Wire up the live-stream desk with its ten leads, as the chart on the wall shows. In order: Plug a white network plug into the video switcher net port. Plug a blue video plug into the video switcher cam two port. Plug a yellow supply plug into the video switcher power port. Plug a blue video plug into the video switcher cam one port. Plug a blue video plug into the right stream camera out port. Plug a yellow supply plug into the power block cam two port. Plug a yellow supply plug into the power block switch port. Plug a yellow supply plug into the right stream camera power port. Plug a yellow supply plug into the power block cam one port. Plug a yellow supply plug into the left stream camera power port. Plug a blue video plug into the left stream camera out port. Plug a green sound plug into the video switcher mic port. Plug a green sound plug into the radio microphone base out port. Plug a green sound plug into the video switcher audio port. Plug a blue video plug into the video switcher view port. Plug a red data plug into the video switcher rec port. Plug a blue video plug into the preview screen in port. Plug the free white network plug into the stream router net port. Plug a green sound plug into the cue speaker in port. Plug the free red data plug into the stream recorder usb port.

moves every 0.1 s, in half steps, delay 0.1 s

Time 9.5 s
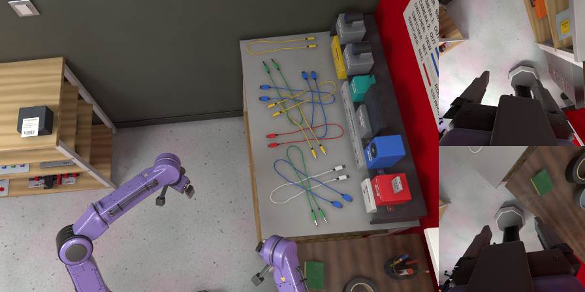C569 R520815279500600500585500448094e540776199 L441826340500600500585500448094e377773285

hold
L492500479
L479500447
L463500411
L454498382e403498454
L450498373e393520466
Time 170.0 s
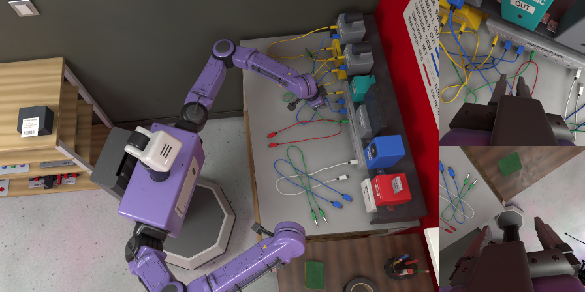C569 R526807286500600500470500404094e453768247 L574850437544588516535499406025e477815471

L465498655498424506500
L469500656498424506500e473486504
L469500656497424503500
L467498655499424504500
L468500652497424501500
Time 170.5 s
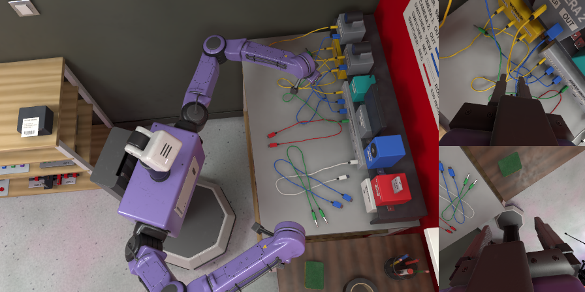C569 R526807286500600500470500404094e453768247 L567850465530590532574499433025e472813473

L476508648497426501500
L485522640497428501500
L501542628499436502500
L513558611499444502500
L519560584499458502500
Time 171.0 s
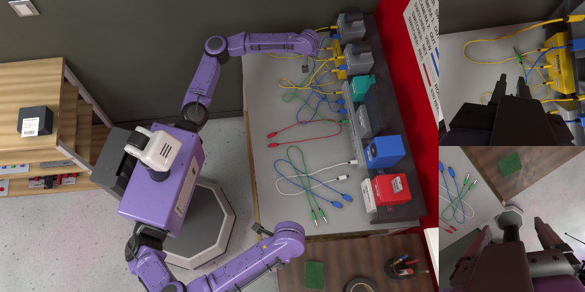C569 R526807286500600500470500404094e453768247 L563854497508591541598500482025e477815471

L517548558500470500500
L511528533
hold
hold
hold
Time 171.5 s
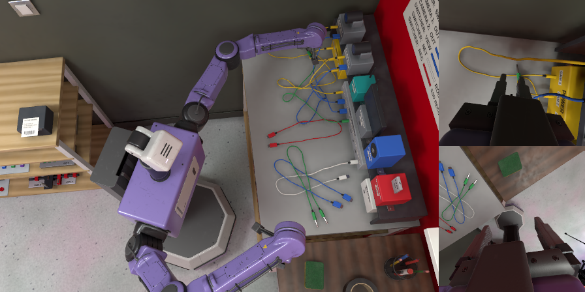C569 R526807286500600500470500404094e453768247 L566861507500591541600500499025e484818469

hold
hold
L506508500497492495497
L514518502495484488500
L523536505493470475500
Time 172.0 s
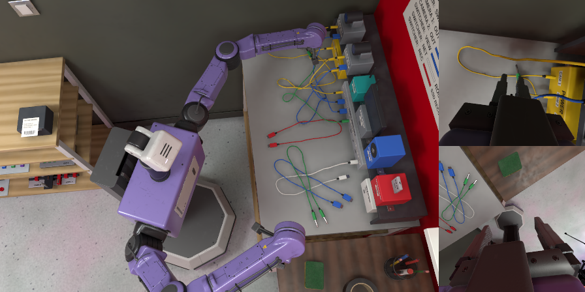C569 R526807286500600500470500404094e453768247 L567862507501591540600498503022e484818468

L531546508492462466500
L529546507492462466500
L523536507494468473500
L514520502497480482500
hold
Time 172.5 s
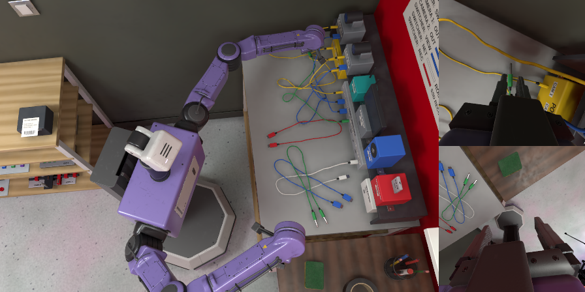C569 R526807286500600500470500404094e453768247 L572870508510592537594479526022e485819468

hold
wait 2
L500500500
L500502500
L500508500498500499500
L500514500496500501500
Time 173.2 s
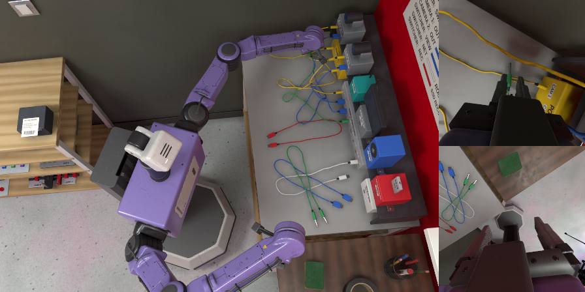C569 R526807286500600500470500404094e453768247 L572871508511592538594478527022e484819468

L500524500494502500500
L501530498
L501528498496502499500
L501522498
hold
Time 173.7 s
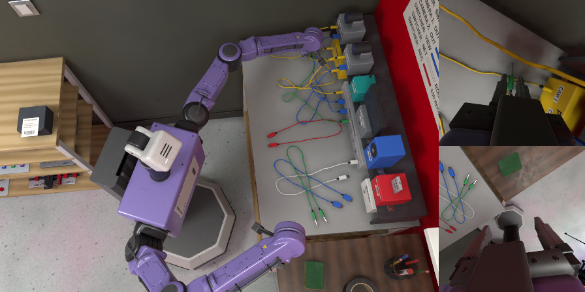C569 R526807286500600500470500404094e453768247 L572876508511593535594478527022e485820468

hold
hold
L500500500500500500497
L500500500500500500496
L500500500500500500497
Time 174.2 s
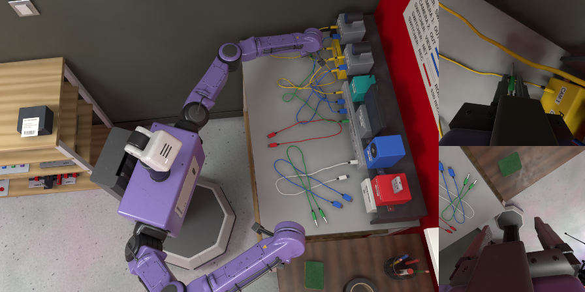C569 R526807286500600500470500404094e453768247 L572877508512593534594478527018e485820468

hold
L500500500500500500497
hold
L500500500500500500497
hold
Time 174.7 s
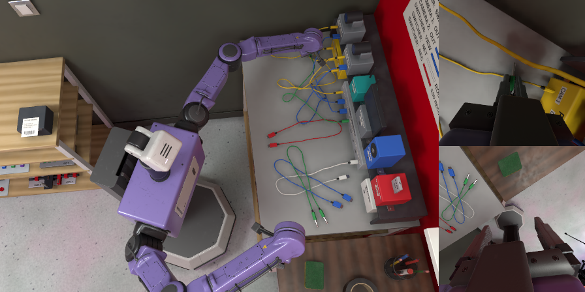C569 R526807286500600500470500404094e453768247 L572877508512593534594478527012e485820468

hold
hold
L498498499500498500494
L498496499502498501494
L498490499502498501494
L496484499
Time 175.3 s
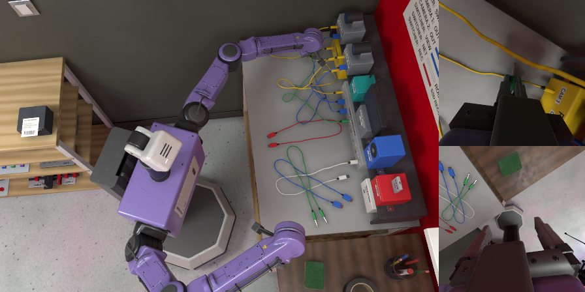C569 R526807286500600500470500404094e453768247 L572877508511593535594478528012e485820468

L490472497
L484462497
L477456495
L471456493
L473464491
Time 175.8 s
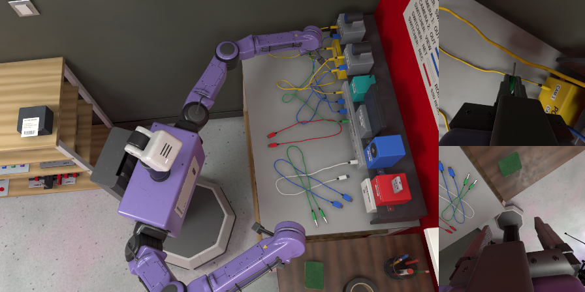C569 R526807286500600500470500404094e453768247 L570870508511593535593478528012e481818470

L477474493
L487486496
hold
hold
hold
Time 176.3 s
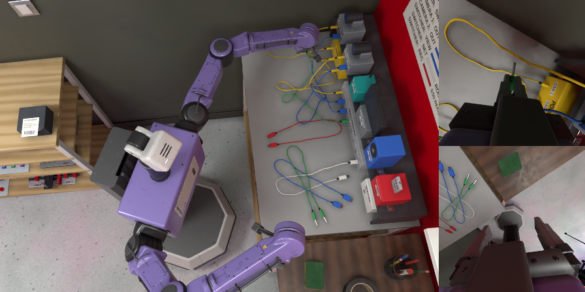C569 R526807286500600500470500404094e453768247 L566866507511593535593478528012e478816471

hold
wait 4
L499488491500506500500
L495472482501516503500
L491444462503530505500
L489422444504544508500
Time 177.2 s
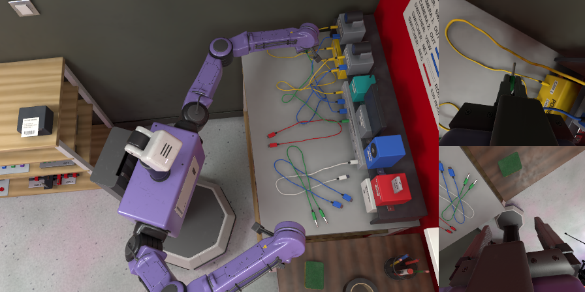C569 R526807286500600500470500404094e453768247 L566864505512593535595479524012e476815472

Re500502500 L488412427506554508500e463478509
L488416419508562509500
L493434412510568507500
L498450407512572508500
L499466403513574506500
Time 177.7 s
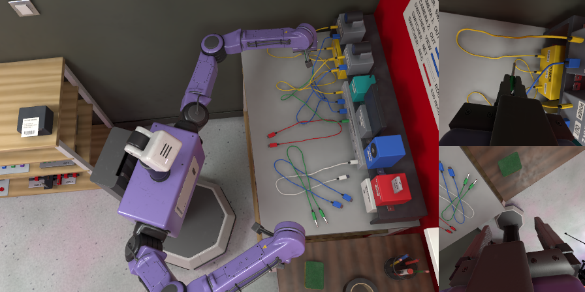C569 R526807286500600500470500404094e453768247 L564848490521592533597483483012e469812474

L500472401513574506500
L501476399513574504500
L501476398514574502500
L501476398515574500500
L501476398513574500500
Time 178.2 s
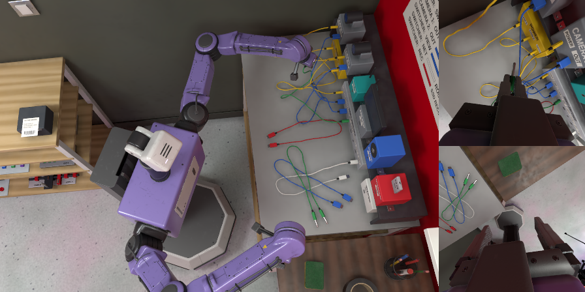C569 R526807286500600500470500404094e453768247 L564843472533590529579490439012e465811474

L511480401511572497500
L527484404512570495500
L556492411510566495500
L584498422510560495500
L600508436508552494500
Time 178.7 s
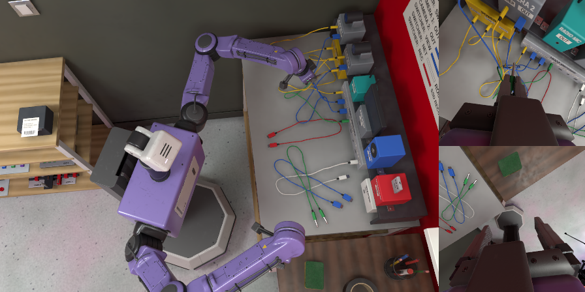C569 R526807286500600500470500404094e453768247 L569839450548587515535497406012e470813474

L606520446506542494500
L594526463504530495500
L575530476501520496500
L552522489
L532514498501504498500
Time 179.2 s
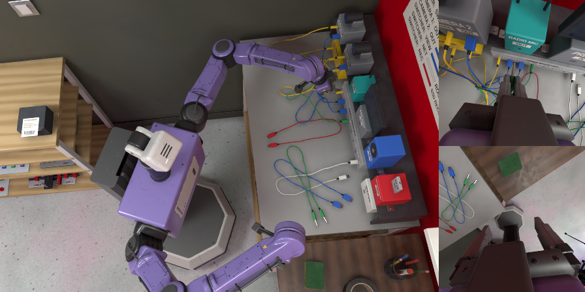C569 R526807286500600500470500404094e453768247 L588844441552585505510499400012e484817469

L516508501
hold
hold
hold
hold
hold
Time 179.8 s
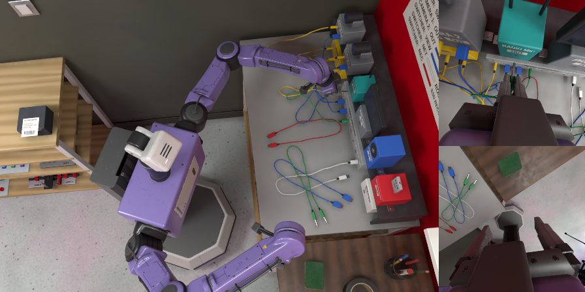C569 R526807286500600500470500404094e453768247 L591845441553585504509500400012e485817468

L499498502
hold
L499498502
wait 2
L502500501
L504500499499500504500
L509500499500500506500
L513500498
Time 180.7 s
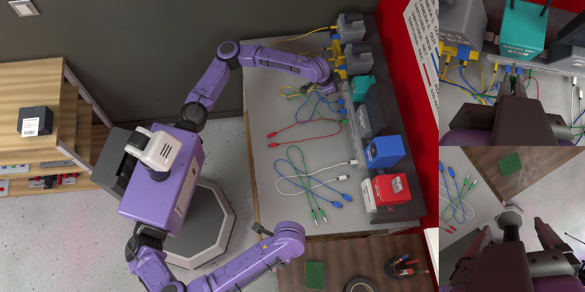C569 R526807286500600500470500404094e453768247 L591845441552585504509500400012e486817467

L515500499
L515498500
L515498500
L515498500
L515500500
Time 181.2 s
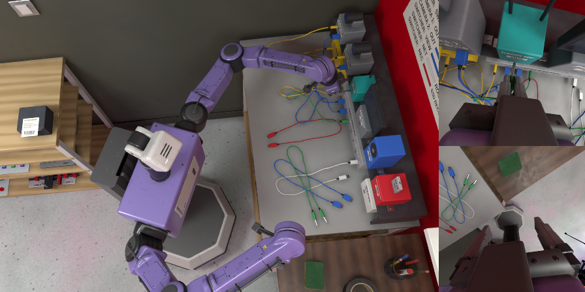C569 R526807286500600500470500404094e453768247 L594845441551586504509500400012e490818465

L515500500
L516500501
L518498504
L518496504
L516496503e512508489
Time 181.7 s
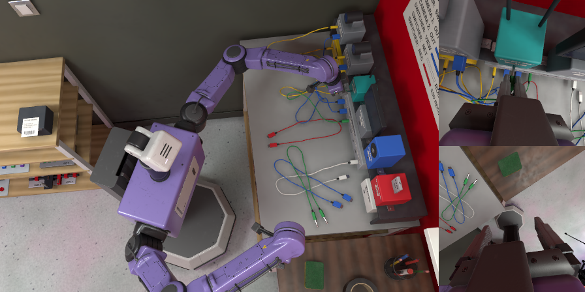C569 R526807286500600500470500404094e453768247 L597846441550587504508500400012e492818464

L516496503
R502500501 L520496502
L526496504
L530496505
L506506500500500500500
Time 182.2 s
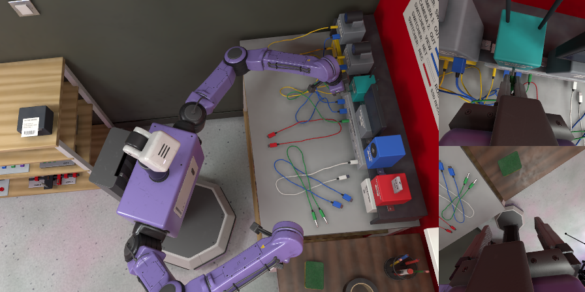C569 R525806286501600500471500404094e453769247 L598846441549587504508500400012e494819462

hold
hold
hold
hold
hold
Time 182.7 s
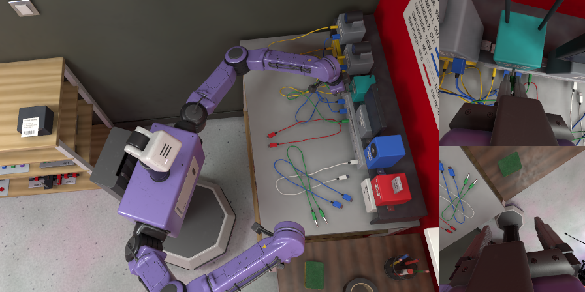C569 R525806286500600500470500404094e453769247 L598846441549587504508500400012e494819463

R504500499e492490506 L504504499
Re492490506 L508502501498500499500
R504500499 L510500503497500497500
L516500503
R504502499500502500500 L520500504
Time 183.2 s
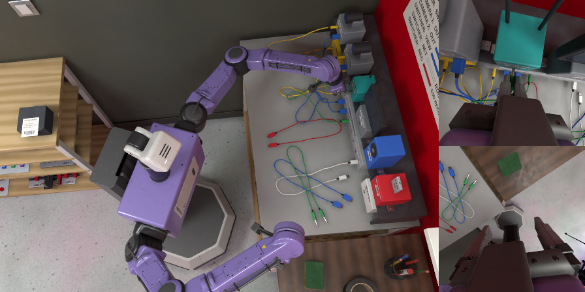C569 R525806286500600500470500404094e453767248 L598846441549587504508500400012e493819463

L524500503
L528500505
L532500504
R510504503499498502500e506510494 L539500504
L542500505
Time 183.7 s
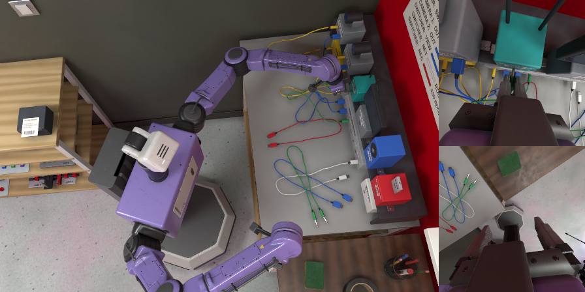C569 R524806286501600500470501405094e453768248 L598846442548588503508499400012e495819462

R515506500499500502500e499498502 L510508501500500500500
hold
R513504500
hold
R500500500 L499508497
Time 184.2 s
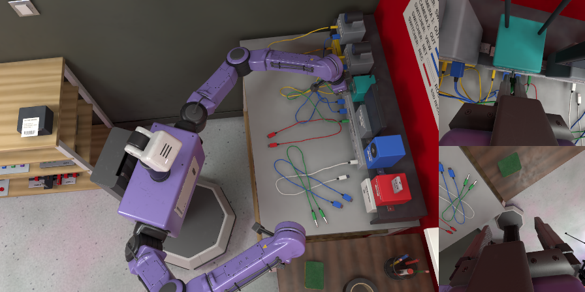C569 R526806286500600500470500405094e453767248 L600846442549587503508499400011e495819462

L498508499
R504502501
L500506500499500502500
L504504501500500500500
L508502502503498499500
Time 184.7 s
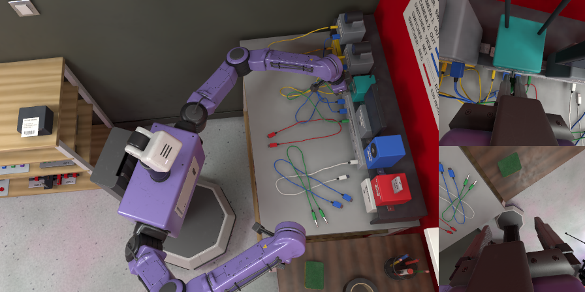C569 R526807286500600500470500405094e453767248 L600846442549587503508499400011e495819462

L514502502
L518502504
L522502505
L522502503
L526502504
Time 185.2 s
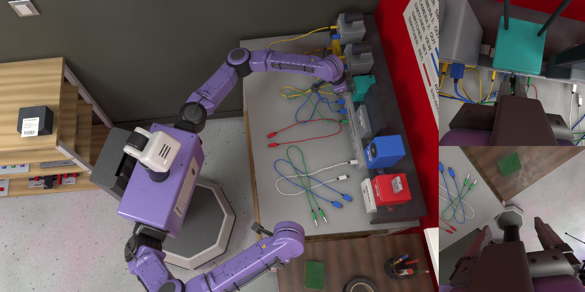C569 R525806286500600500470500405094e453767248 L601846442548587504508500400011e496819461

R506502500 L532502504
L536502505
R512504502 L510508501500500500500 B500500500
L510504503499500496500
L508506502
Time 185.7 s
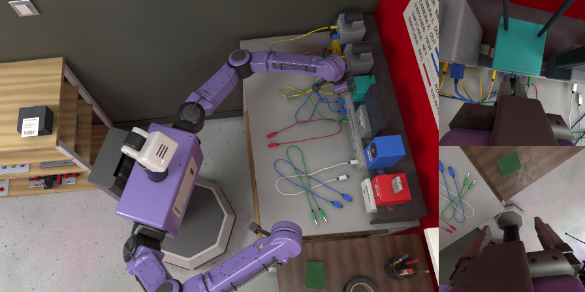C569 R525806286501600500470500405094e453767249 L601846442547588504508500400012e497819460

hold
hold
L508504501
R504502499
L508500501499500496500
L506500502499500497510
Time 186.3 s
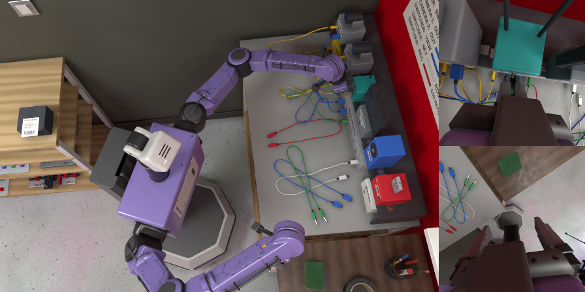C569 R526806286500600500470500405094e453767249 L601846442548588503508500400011e496819461

L504500501499500497506
hold
L494498500
L485496500
L484496499501498498500
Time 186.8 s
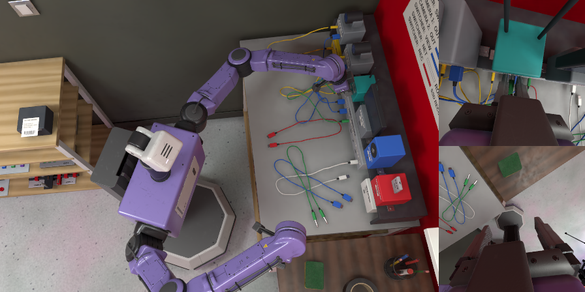C569 R526806286500600500470500405094e453767248 L601846442549587503508499400017e495819462

L482498498
hold
hold
hold
hold
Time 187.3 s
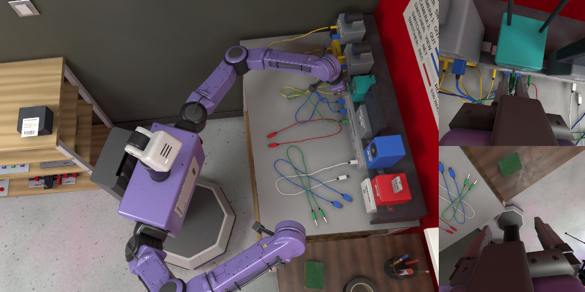C569 R526806286500600500470500405094e453767249 L598845442550587504509499400017e493818463

L498498499500500500482
hold
hold
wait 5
L502498501501498503500
L504498499
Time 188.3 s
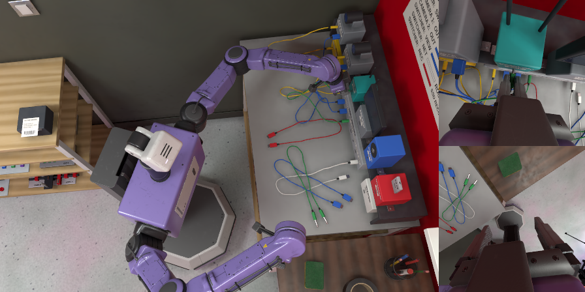C569 R526806286500600500470500405094e453767249 L598845442550587503508499400012e493818463

L510498501503498503500
L515500500
L518500502
L524500503
L528500505
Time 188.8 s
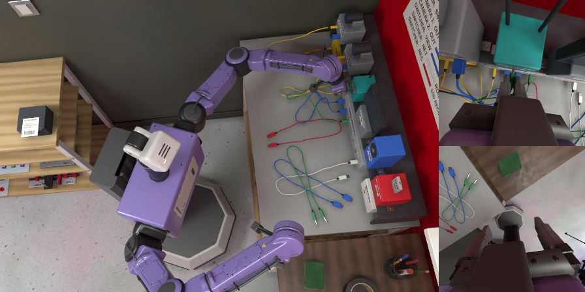C569 R525806286501600500470500405094e453767249 L598845442547588504509500400012e495819461

L532500504501498498500
L538500506
L508508501500500500500 B500500500
hold
hold
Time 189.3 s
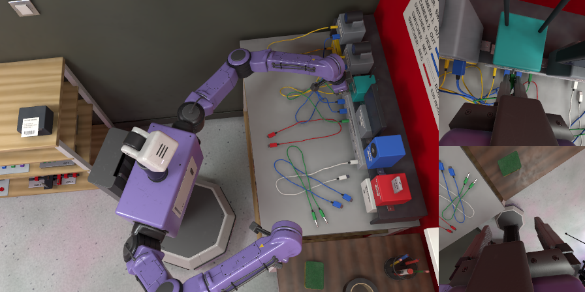C569 R524806286501600500470500405094e453767249 L599845442544590504508501400012e497818460

hold
hold
hold
L509506499502500501500
L513506500506500500500
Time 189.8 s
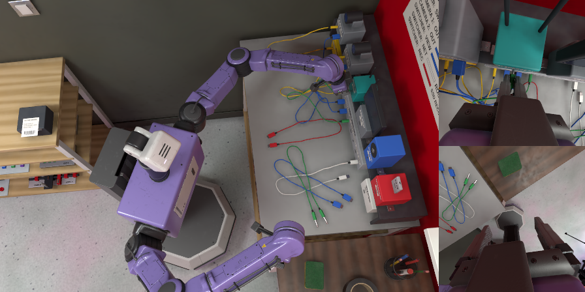C569 R526806286500600500470500405094e453767249 L599845442546589505508501400012e496818461

L515504500510500501500
L516502501513500500500
L518502502511500499500
L518502502503500499500
L518502502495500496500
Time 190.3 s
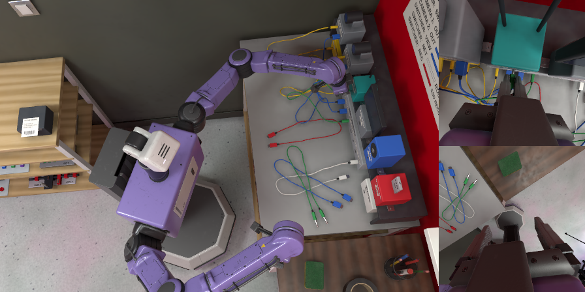C569 R525806286501600500470500405094e453767249 L599845442544589510508508401012e498818459

L520502502489498496500
L520502504485498495500
L522502503485498495500
L522504505483500493500
L522502505485500493500
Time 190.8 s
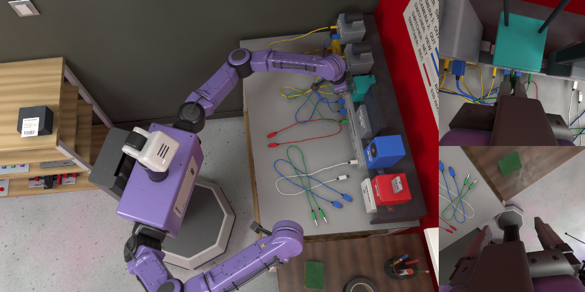C569 R525806286501600500470500405094e453767249 L599845442544590503508500400012e497818460

L522502505487500494500
L524502503497498495500
L524502503506498496500
L524502503512498495500
L522502503514500496500
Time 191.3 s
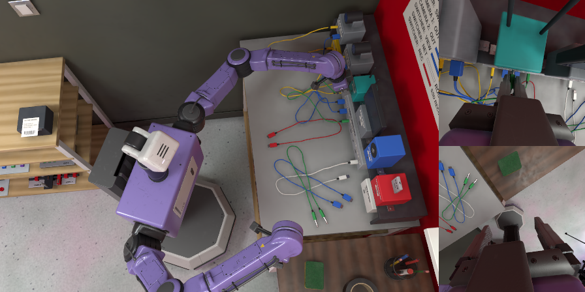C569 R525806286501600500470500405094e453767249 L599845442544590500508496400012e497818460

L520502502509500497500
hold
hold
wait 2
L520502502506498496500
L522502503511498493500
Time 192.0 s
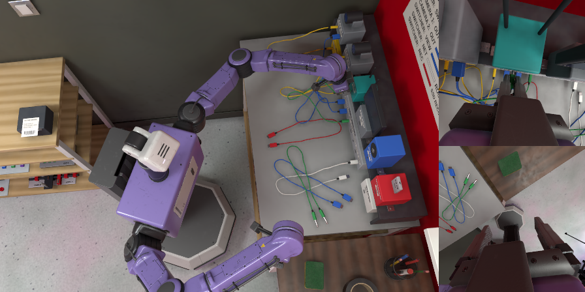C569 R525806286501600500470500405094e453767249 L600845442544590504508501400012e498818460

L524502503515498492500
L522502503518498491500
L520500502509498492500
L516500501498498493500
L516500501487498494500
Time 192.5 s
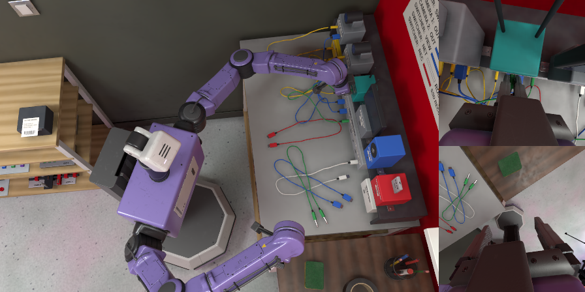C569 R526806286500600500470500405094e453767249 L601845442546588512509509401012e499818459

L518500502483498493500
L518500502483498493500
L518500502483498493500
L520500502481498494500
L520500502482498492500
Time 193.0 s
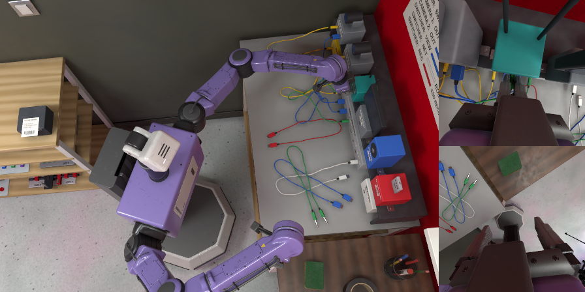C569 R525806287501600500470500405094e453767249 L602845442547588503509498400012e498818460

L522500503490498493500
L522500503502498494500
L524500503512498495500
L524500503516498495500
L524500503514498494500
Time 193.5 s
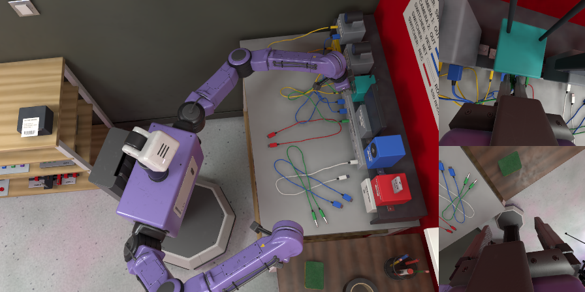C569 R525806287501600500470500405094e453767249 L602845442546589500509496400012e498818459

hold
hold
hold
L518498502499498496500
L512498502499500497510
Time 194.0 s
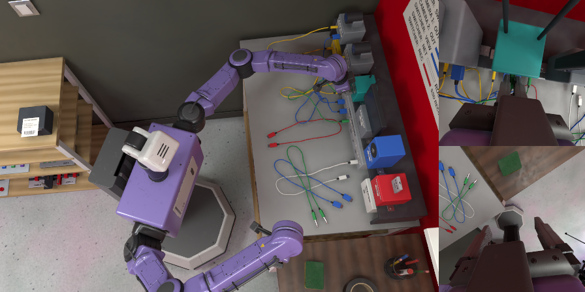C569 R525806286501600500470500405094e453767249 L602845442546589505509501400012e498818459

hold
L513498500499500497500
L513498500
hold
hold
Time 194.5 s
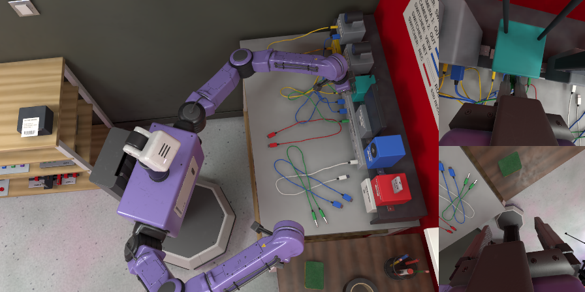C569 R526806287500600500470500405094e453767249 L602845442545589504509500400021e498817459

L509500497
L503496497
L495490496
L473480493
L449472490499502497505
L417476478501506498500
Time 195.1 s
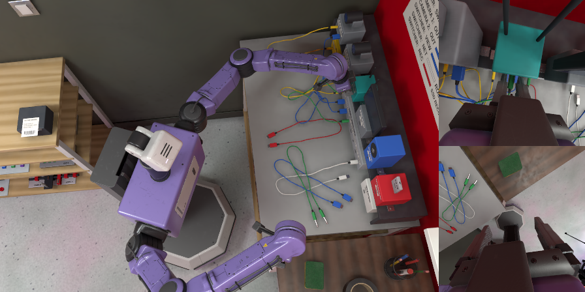C569 R527807286500600500470500405094e453767249 L600843441546589504509499400022e495817461

L401484462500510500500
L392498436499518502500
L396510412499528504500
L414518387501538504500
L435524368501546504500
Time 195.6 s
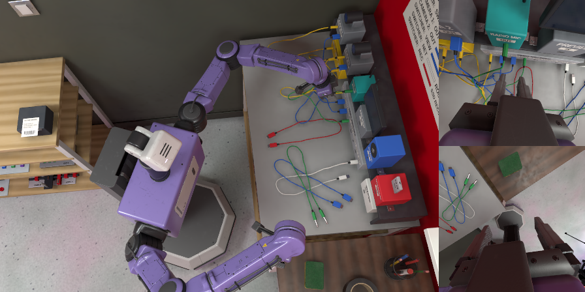C569 R526806287500600500470500405094e453767249 L583841433547588500500500400026e484816468

L459528353501552504500
L474530345501556504500
L482530341501558504500e563512466
L484530340501558504500e572514458
L483528341501558504500e575516450
